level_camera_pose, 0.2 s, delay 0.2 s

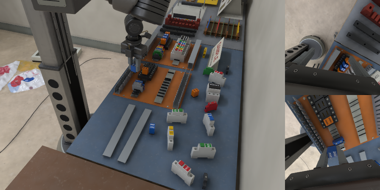R -34 595 869, 0 100 -1, 84 0 -54, 27. L 53 540 1420, 0 100 0, 100 0 -8, 110. Base. Camera 712, 0 66 75, 100 -1 0
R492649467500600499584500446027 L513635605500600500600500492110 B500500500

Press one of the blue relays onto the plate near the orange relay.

R507653493500600500593500462015
